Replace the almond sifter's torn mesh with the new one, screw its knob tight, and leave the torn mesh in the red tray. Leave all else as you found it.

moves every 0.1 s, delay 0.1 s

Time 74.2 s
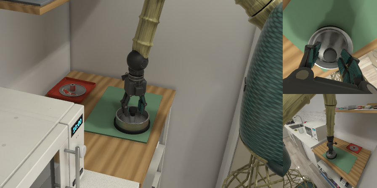C529 R508692568500600500588500547061e540519586

R500499499500447501500e511511536
R500500499500446501500
R500500500500446500500e511515534
R500500501500447500500
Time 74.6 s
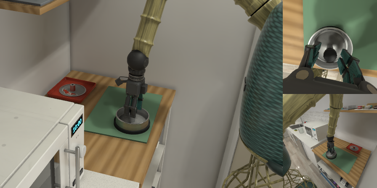C529 R508692568500600500524500597061e544524604

R500499500500448500500
R501500499501449500500e508512522
R500500500501449500500
R500500499500449500500e506510517
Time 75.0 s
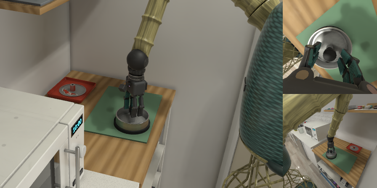C529 R508692568500600500446500584062e547530616

R500500499500449500500
R500500500500449500500
R500499500500450500500
R500499500500450500500e505507510
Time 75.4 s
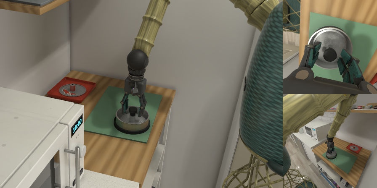C529 R508692568500600500402500521062e550535623

R500500499500451500500
R500500499500451500500
R500500500500451500500
R500500500500451501500e503504505
